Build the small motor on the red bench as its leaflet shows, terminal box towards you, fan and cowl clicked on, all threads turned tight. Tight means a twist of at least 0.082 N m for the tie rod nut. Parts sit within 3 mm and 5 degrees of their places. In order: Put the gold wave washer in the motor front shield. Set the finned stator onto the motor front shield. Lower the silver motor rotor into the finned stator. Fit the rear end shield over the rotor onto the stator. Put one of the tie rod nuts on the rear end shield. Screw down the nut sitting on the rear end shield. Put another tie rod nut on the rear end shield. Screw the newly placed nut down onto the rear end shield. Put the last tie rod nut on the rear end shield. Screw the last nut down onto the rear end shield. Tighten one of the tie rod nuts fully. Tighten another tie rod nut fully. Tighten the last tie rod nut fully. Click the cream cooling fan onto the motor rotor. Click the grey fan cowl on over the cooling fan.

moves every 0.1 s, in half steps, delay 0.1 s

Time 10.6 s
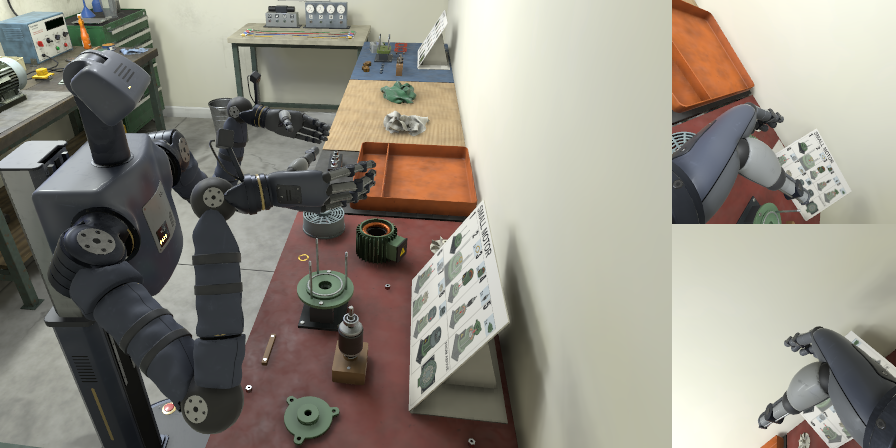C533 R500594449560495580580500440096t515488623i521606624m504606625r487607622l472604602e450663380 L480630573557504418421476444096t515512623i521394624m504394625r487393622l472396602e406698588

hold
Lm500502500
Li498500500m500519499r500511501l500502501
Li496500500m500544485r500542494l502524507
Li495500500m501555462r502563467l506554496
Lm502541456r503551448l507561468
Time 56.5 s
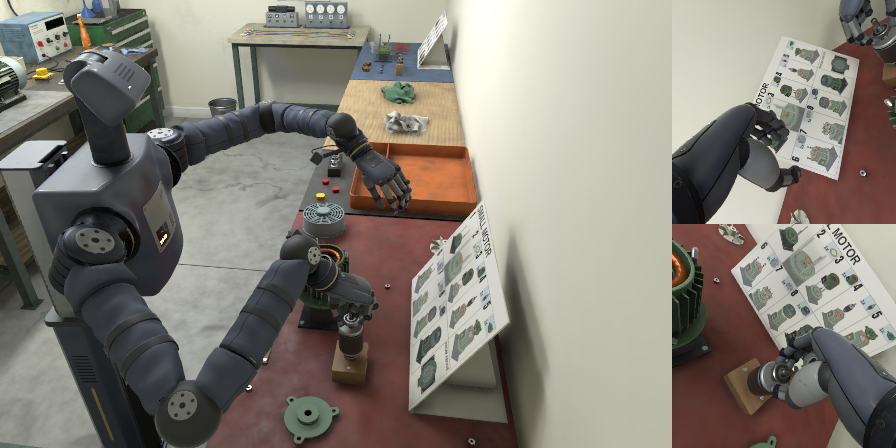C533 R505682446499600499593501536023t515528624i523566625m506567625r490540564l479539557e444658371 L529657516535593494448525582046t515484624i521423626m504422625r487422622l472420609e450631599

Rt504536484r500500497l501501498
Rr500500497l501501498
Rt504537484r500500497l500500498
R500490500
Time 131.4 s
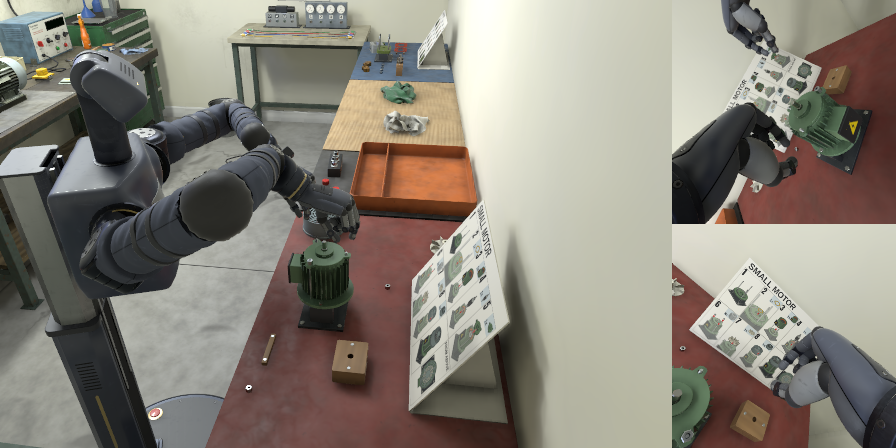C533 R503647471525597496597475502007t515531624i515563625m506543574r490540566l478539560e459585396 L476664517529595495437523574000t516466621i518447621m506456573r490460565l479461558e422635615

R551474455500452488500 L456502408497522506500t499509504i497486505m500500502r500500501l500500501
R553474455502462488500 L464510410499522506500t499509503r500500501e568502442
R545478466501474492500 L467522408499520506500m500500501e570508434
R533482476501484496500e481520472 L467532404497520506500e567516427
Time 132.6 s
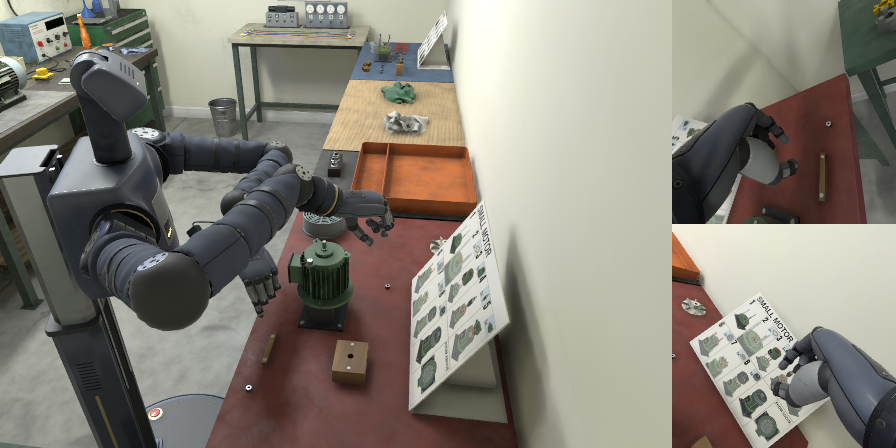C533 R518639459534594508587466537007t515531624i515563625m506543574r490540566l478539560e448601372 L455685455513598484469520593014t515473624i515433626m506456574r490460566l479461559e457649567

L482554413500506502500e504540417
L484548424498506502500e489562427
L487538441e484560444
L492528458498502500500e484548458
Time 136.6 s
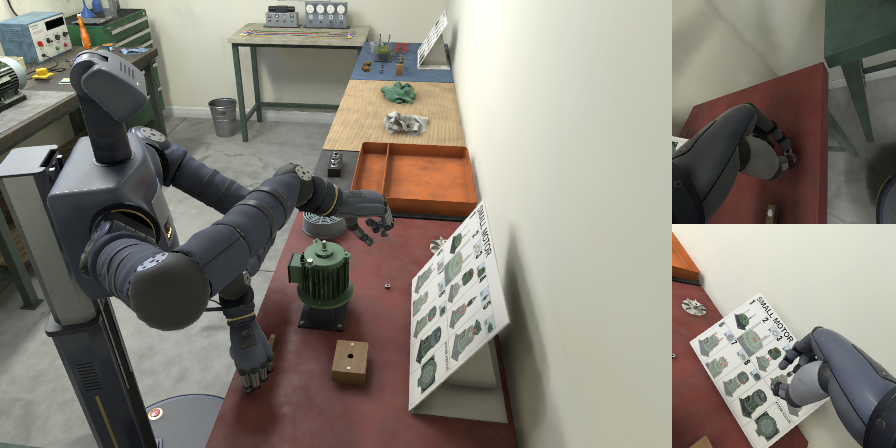C533 R518639459534594508587466536007t515531624i515563625m506543574r490540566l478539560e448601372 L451714430500600500461500592001t515465624i517443626m506456570r490460562l479460556e450674533

Li501510497m500500497r500500497l500500498
L500496500
L500480500m500500497r500499497l500499498
L502462502
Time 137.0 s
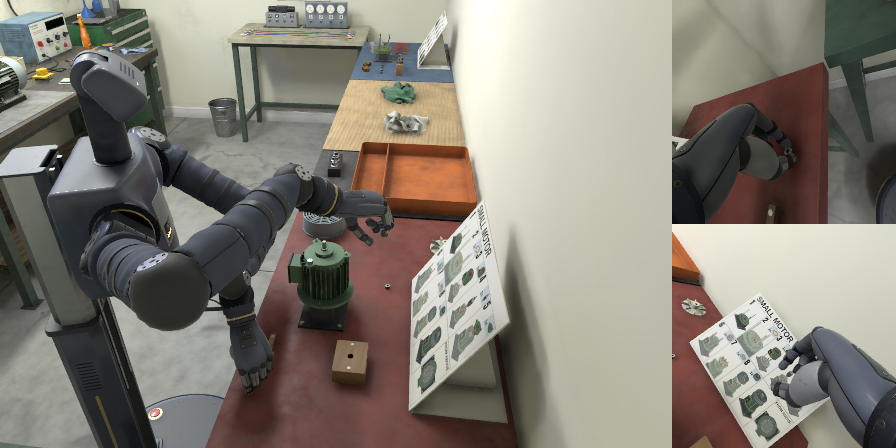C533 R518639459534594508587466536007t515531624i515563625m506543574r490540566l478539560e448601372 L451713430500600500461500592001t515465624i516443626m506456567r490460559l479460553e450674533

L506442509m500500497l500499498
L511428516500498500500e521460508
L523416529500496500500t501491498m500499498r499499499l500499499e536426523
L533410541500496500500e544394537
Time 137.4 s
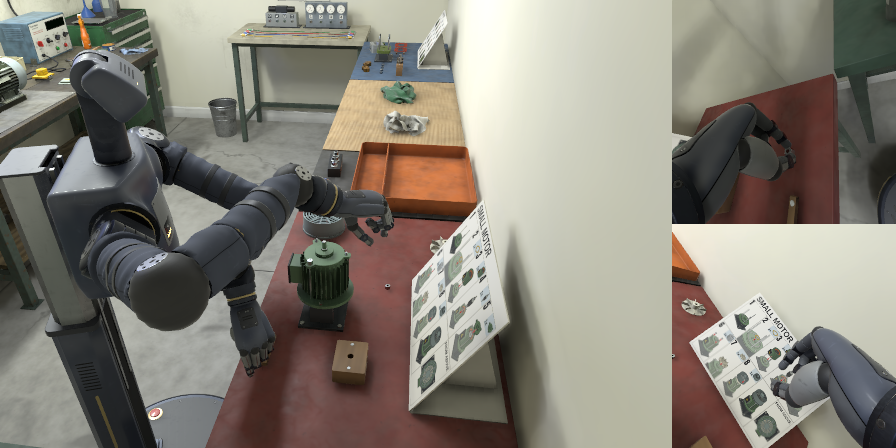C533 R518639459534594508586466536007t515531624i515563625m506543574r490540566l478539560e448601372 L453700433500600500460500592001t515465624i516443626m506456564r490459557l478459551e453668534

L541410551500494500500e541374555
L544414555500492500500r500498499e528368556
L550420560502490500500e515372562
L553428563502490502500e500398563
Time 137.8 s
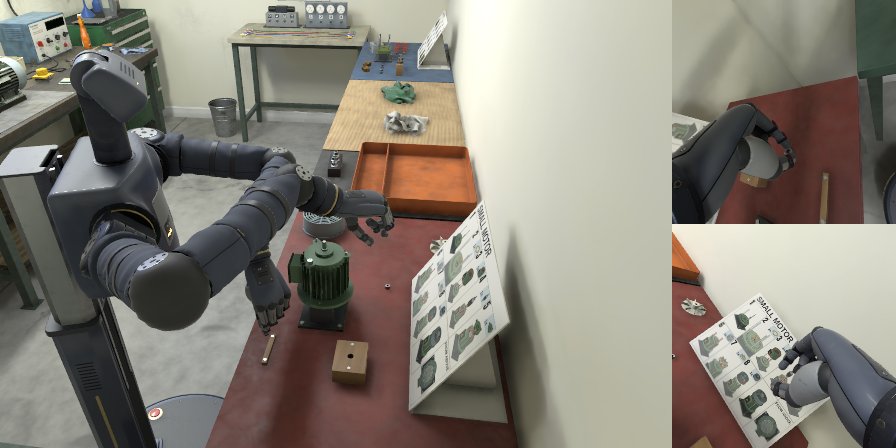C533 R518639459534594508587466536007t515531624i515563625m506543574r490540566l478539560e448601372 L464679446500600500454500589001t515466625i516443626m506455563r490457556l478458551e462636548

L556438568500490502500e493438568
L560452572500490500500
L561470577500490500500
L565486577500490500500
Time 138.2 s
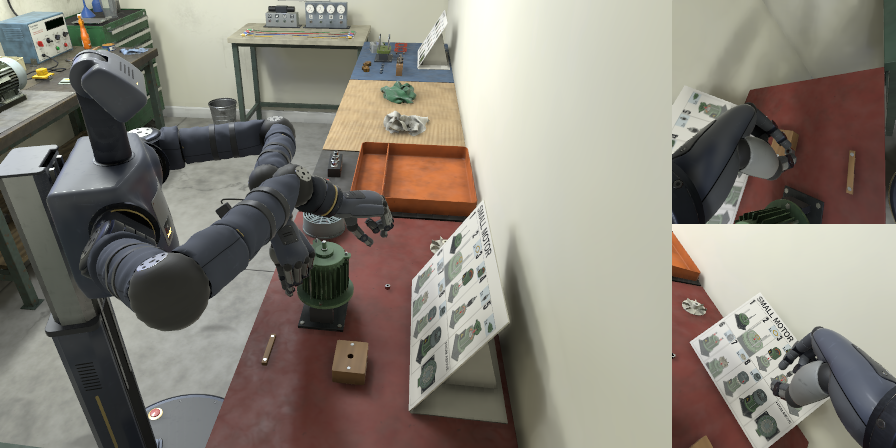C533 R518639459534594508587466536007t515531624i515563625m506543574r490540566l478539560e448601372 L475669459500600500449500586001t515466625i516443626m506455563r490457555l478458551e461628558

L566496580500490500500
L569500584500492500500
L569500586502494500500
L568500584502494500500e478504553
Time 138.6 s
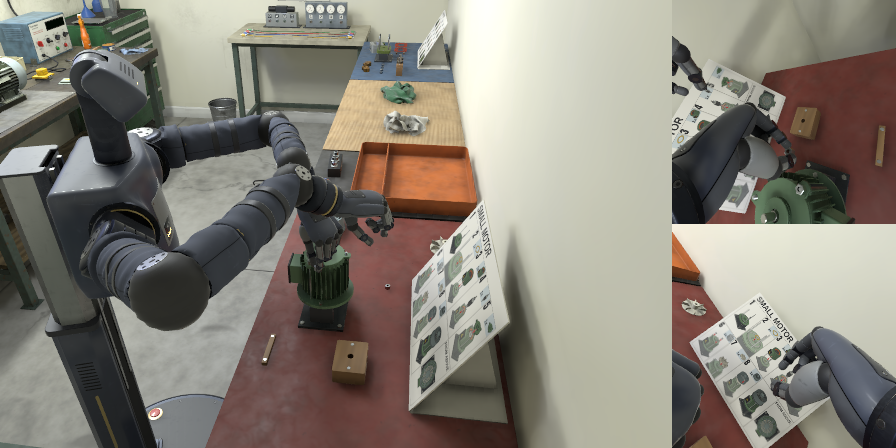C533 R518639459534594508586466536007t515531624i515563625m506543574r490540566l478539560e448601372 L489668476500600500443500582001t515466625i516443626m506455563r490457555l478458551e457629572

L561500575e482504539
L553500563e484506532
L538500546500498500500e490506520
L525500531e494504511
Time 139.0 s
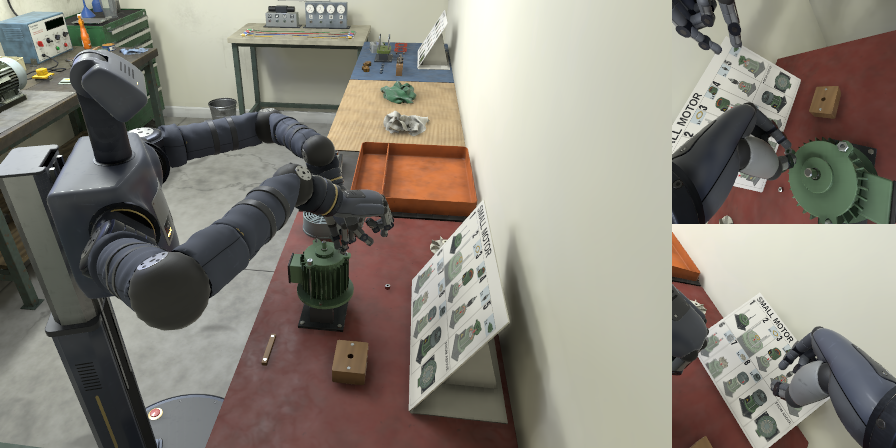C533 R518639459534594508587466536007t515531624i515563625m506543574r490540566l478539560e448601372 L502668491500600500441500581001t515466625i516443626m506455563r490457555l478458551e453631581

L513498515e497498506
hold
hold
hold
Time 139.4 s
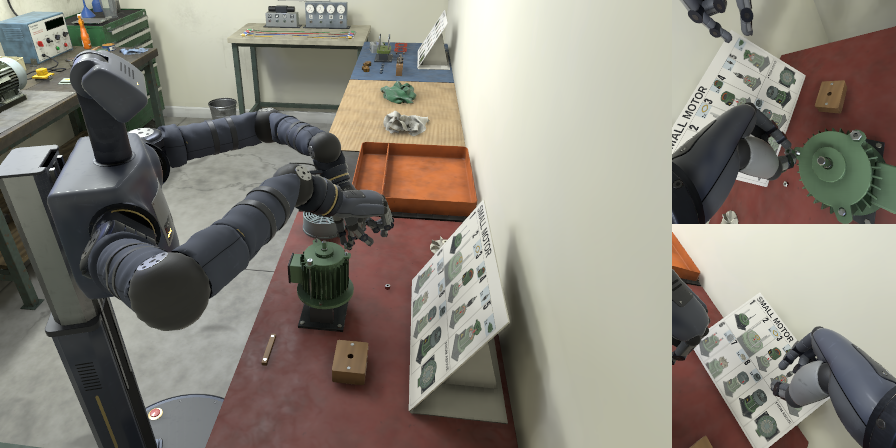C533 R518639459534594508587466536007t515531624i515563625m506543574r490540566l478539560e448601372 L504668494499600500441500580001t515466625i516443626m506455563r490457555l478458551e452631583

hold
Lt502491497i501509497
L500504498
L499508496
L499510496
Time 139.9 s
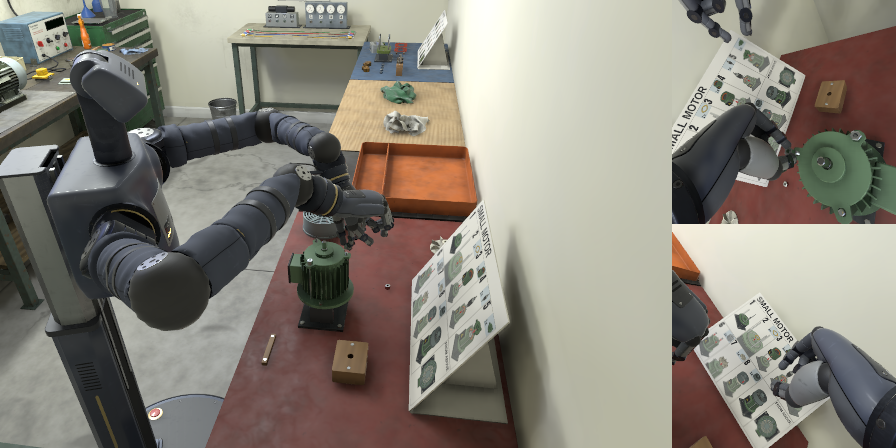C533 R518639459534594508587466536007t515531624i515563625m506543574r490540566l478539560e448601372 L504668494500600500441500580001t516465624i516443626m506455563r490457555l478458551e452631583

hold
hold
hold
L498502500
L500506500
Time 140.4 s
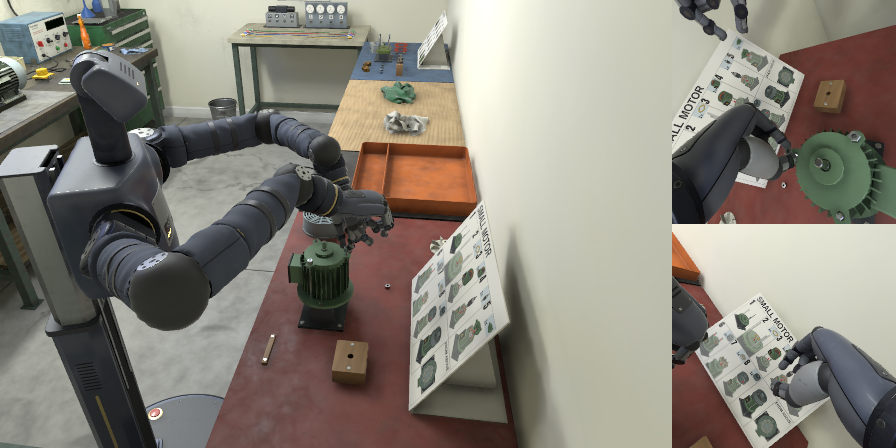C533 R518639459534594508587466536007t515531624i515563625m506543574r490540566l478539560e448601372 L504670494499600500441500580001t516465624i516443626m506455563r490457555l478458551e452632583

L500508500
L500506500
L500504500
hold
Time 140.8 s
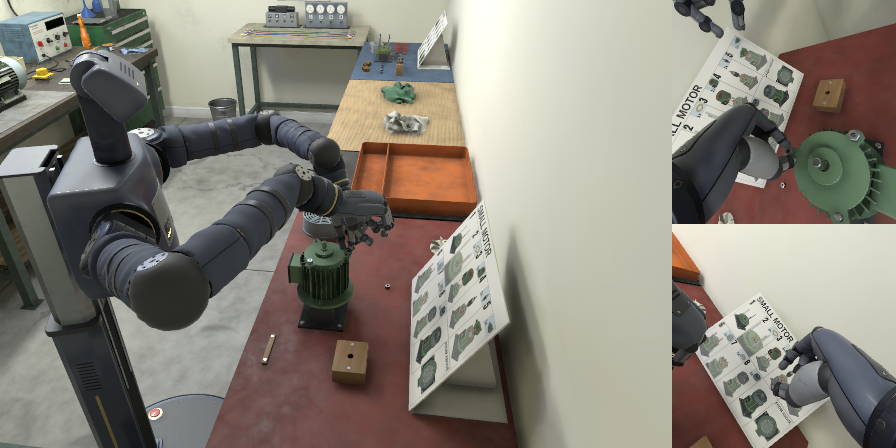C533 R518639459534594508587466537007t515531624i515563625m506543574r490540566l478539560e448601372 L504671494499600500441500580002t516466624i516443626m506455563r490457555l478458551e452633583

hold
hold
hold
L500500500500514500500
L498500500500530500500
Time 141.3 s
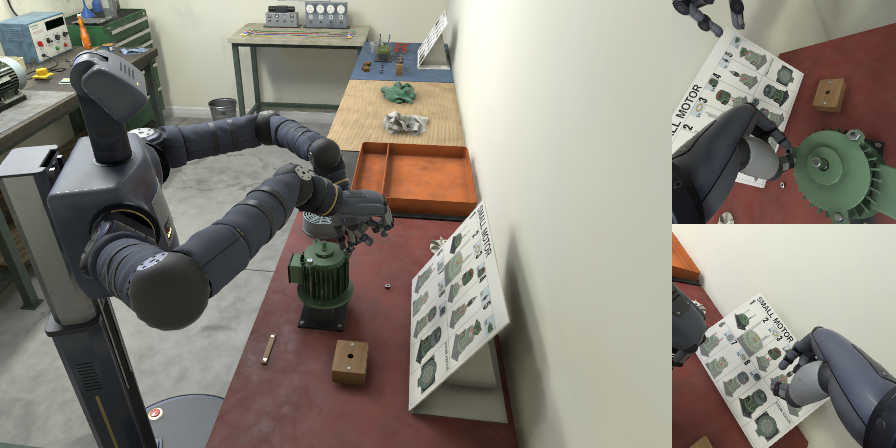C533 R518639459534594508587466537007t515531624i515563625m506543574r490540566l478539560e448601372 L504671494500600500441500581002t516466624i516444626m506455563r490457555l478458551e452633583

L498500498500544500500
L498500498500552500500
R500500500 L498500500500556500500
L498500500500556500500
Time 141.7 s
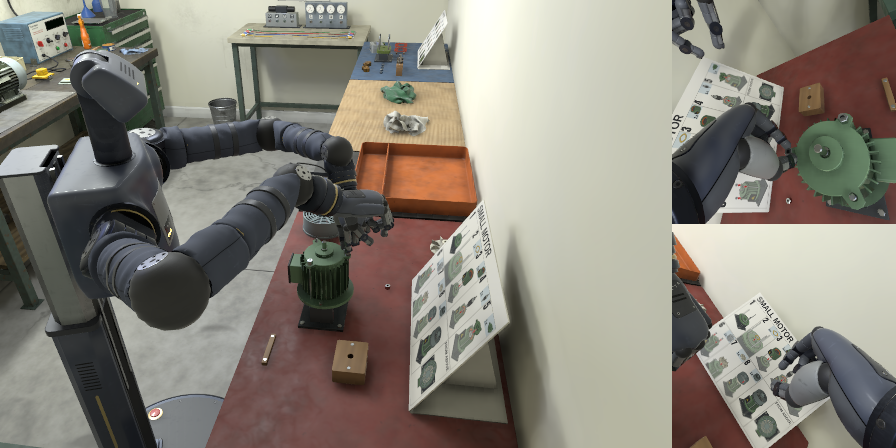C533 R518639459534594508587466537007t515531624i515563625m506543574r490540566l478539560e448601372 L504671493500600500471500596002t517466624i516444626m506455563r490457555l478458551e453636581

L498500500500558500500t499490497
L498500500500558500500
L498500500500554500500e516498458
L498500500500548500500
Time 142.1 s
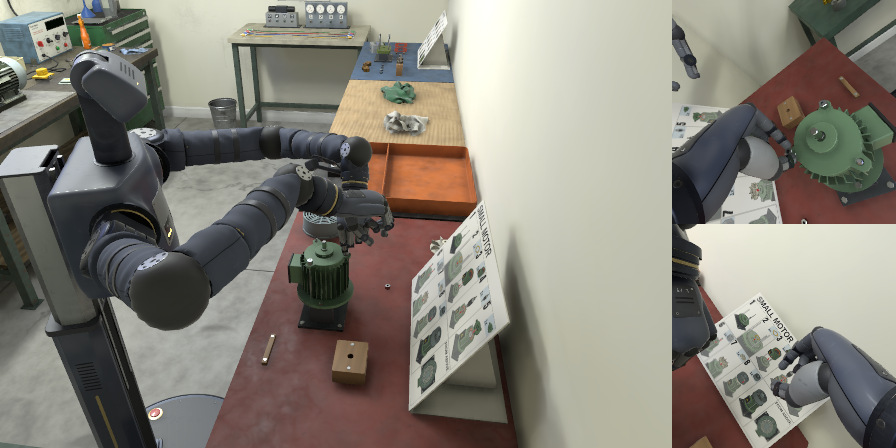C533 R518639459534594508587466536007t515531624i515563625m506543574r490540566l478539560e448601372 L504671493500600500513500599002t516466624i516444626m506455563r490457555l478458551e456639573

L498498498500540500500
L498500498500530500500
L498500500500516500500
L498498500500506500500
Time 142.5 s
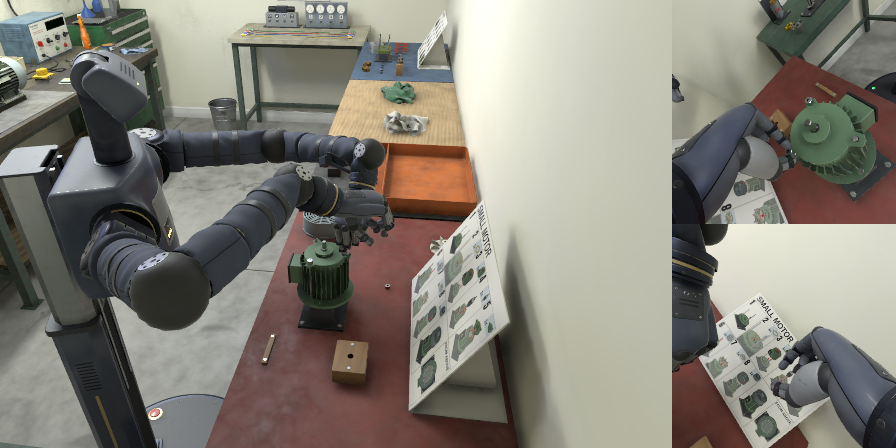C533 R518639459534594508587466537007t515531624i515563625m506543574r490540566l478539560e448601372 L504671493499600500539500592002t516466624i516444626m506455563r490457555l478458551e459638566

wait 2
Lt500493498i501506498
Lt500497499i500502499
Lt500501500i500499500
L500500500t500502500i500498500
Lt500503500i499497500
L500500500t500503500i499496500
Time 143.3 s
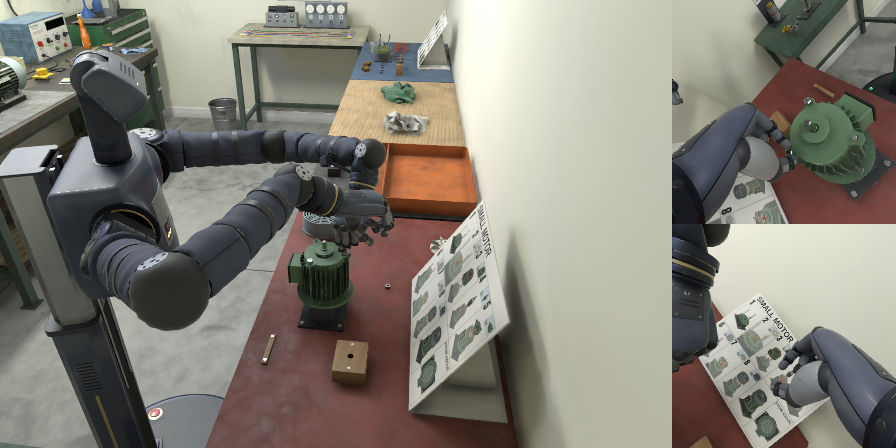C533 R518639459534594508587466536007t515531624i515563625m506543574r490540566l478539560e448601372 L503671493499600500540500592005t515469625i516442626m506455563r490457555l478458551e459638565

Li499496500m500500501
Lt500499500i500496500m500499504r500501502l500501501
Li500498500m500500505r500502506l501502505
Lm500501508r500502504l500502504
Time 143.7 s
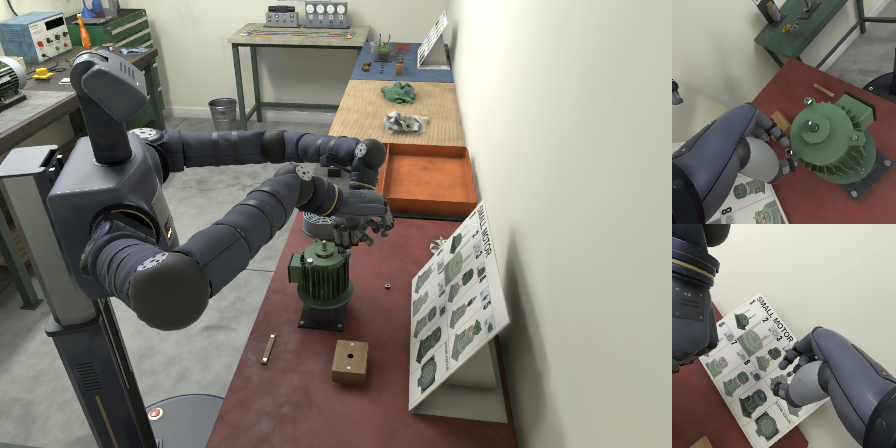C533 R518639459534594508587466536007t515531624i515563625m506543574r490540566l478539560e448601372 L503671493499600500540500592009t515470625i515438626m507455565r490457557l478459551e459638565

Lr500502507l501501506
L500500502m500500502
L503502505m500500502r500501505l501501504
L513502505r500500502l500500502
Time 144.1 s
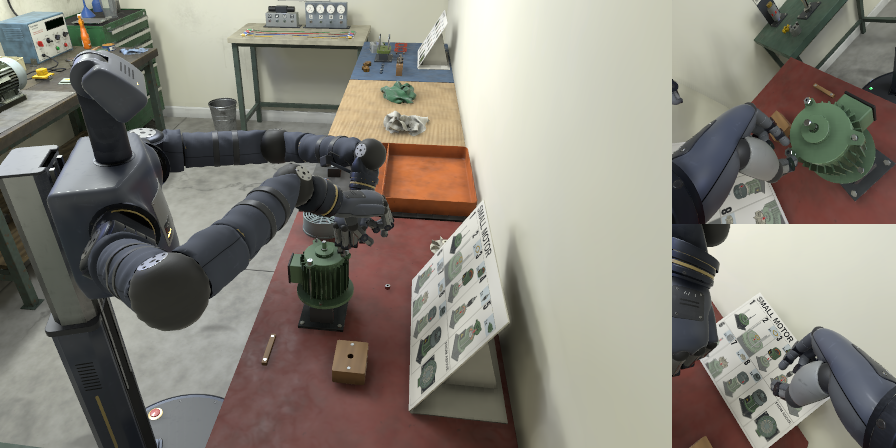C533 R518639459534594508587466536007t515531624i515563625m506543574r490540566l478539560e448601372 L503671494499600500540500592008t515469625i516437626m507456571r490460564l479461558e459638565

L522502504m500501503l500500501
L510500510
L490500519
L476500520
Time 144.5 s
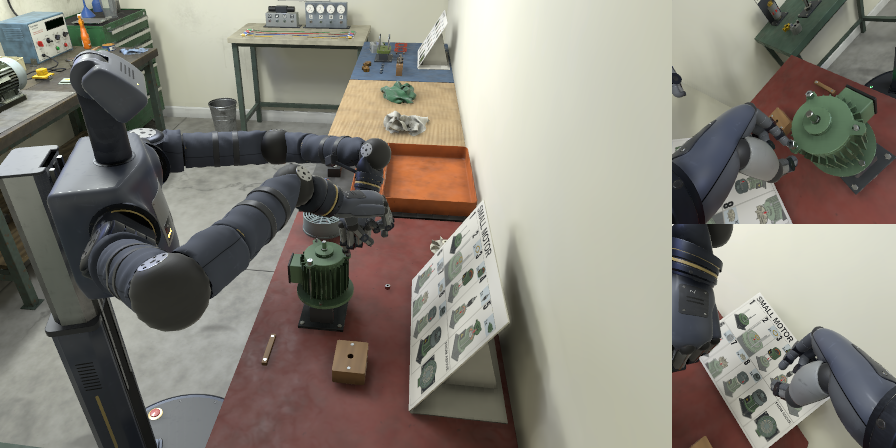C533 R518639459534594508587466536007t515531624i515563625m506543574r490540566l478539560e448601372 L506672495499600500540500592008t515469625i515435626m507457574r490460566l479461560e460638563

L469500514e490504533
L473500493i501506499e495498515
L483500472i500504499
L500500465500500500500i500501500
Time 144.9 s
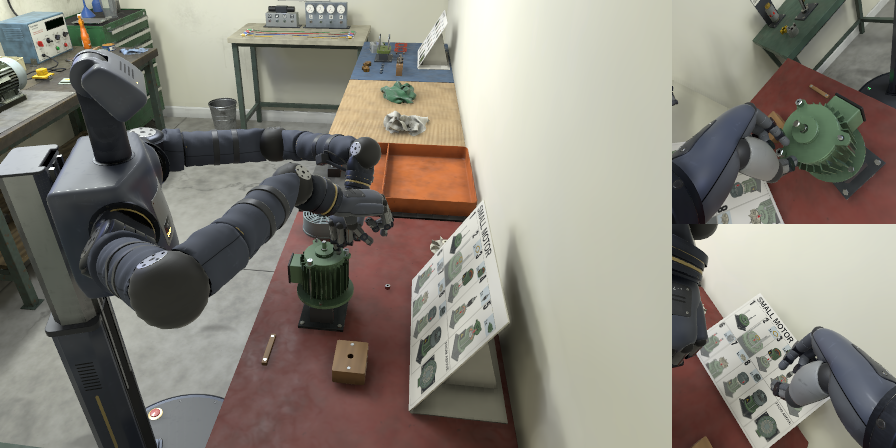C533 R518639460534594507586466537007t515531624i515563625m506543574r490540566l478539560e448601372 L501672496500600500540500592007t515469625i516438626m507457574r490460566l479461560e458639569

L515500472i500499500
L525500484i500499500
L532500492t495497499
L531502510t491495499
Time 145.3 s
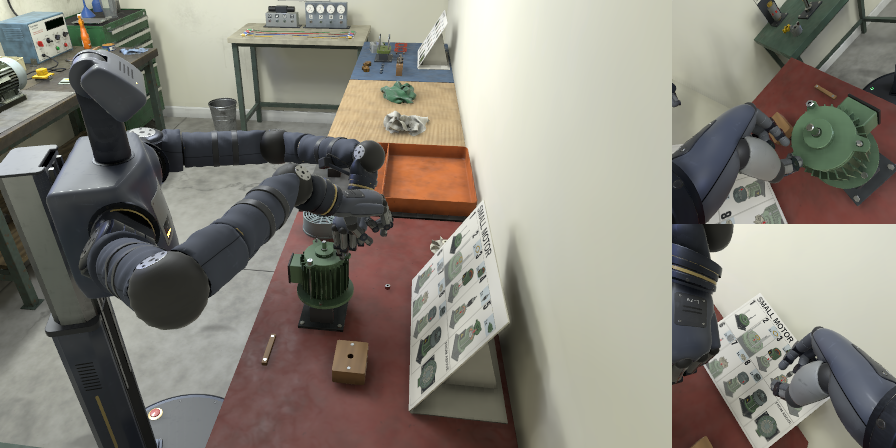C533 R517639460534594507586466537007t515531624i515563625m506543574r490540566l478539560e448601372 L504671491500600500539500592011t521474625i516438625m507457574r490460566l479461560e459638564

L520502524t493494498
L500500531t499498499
L481498527t501500500
L470498519t502501501
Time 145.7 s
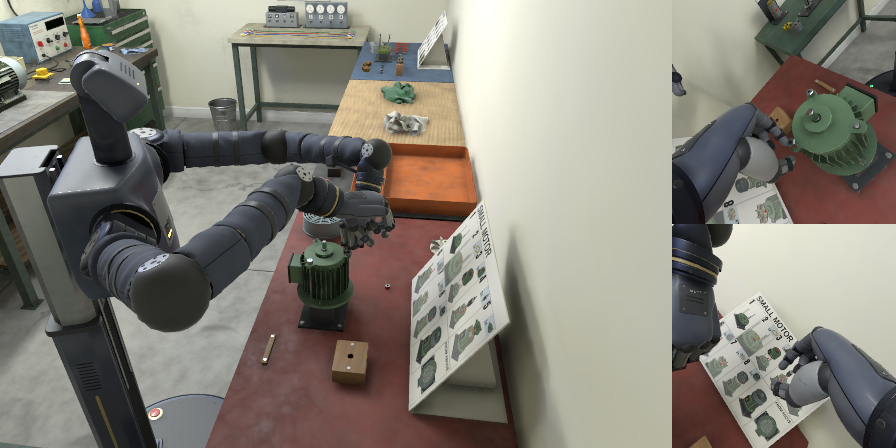C533 R518639459534594508587466536007t515531624i515563625m506543574r490540566l478539560e448601372 L506672496500600499540501592008t514468624i515433626m507457574r490460566l479461560e459638565

L468500510
L473500491t501501500i501506499
L483500470e501498494
L500500467i500501500e508492477
